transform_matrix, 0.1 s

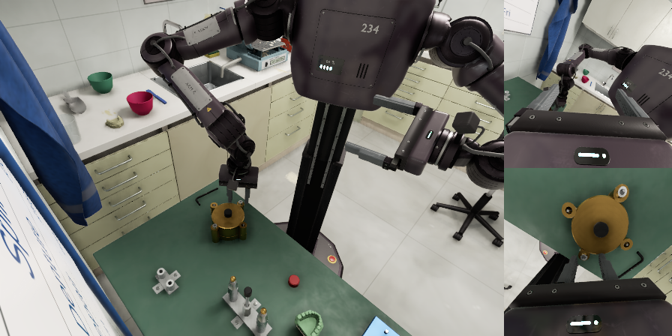R 306 -202 961, 0 0 -100, 30 -95 0, 40. L 343 78 1339, -29 -95 -7, -87 23 44, 110. Camera 860 35 1631, -70 -25 -67, -37 93 4
right matrix: 0.953 0.304 0.001 0.306 0.304 -0.953 0.001 -0.202 0.002 0.000 -1.000 0.961; gripper: 0.040
left matrix: 0.400 -0.870 -0.289 0.343 -0.188 0.231 -0.955 0.078 0.897 0.436 -0.071 1.339; gripper: 0.110

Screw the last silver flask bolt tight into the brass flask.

right matrix: 0.971 0.237 0.000 0.318 0.237 -0.971 0.001 -0.204 0.001 -0.001 -1.000 0.976
left matrix: 0.399 -0.870 -0.289 0.343 -0.188 0.231 -0.955 0.078 0.898 0.435 -0.071 1.339
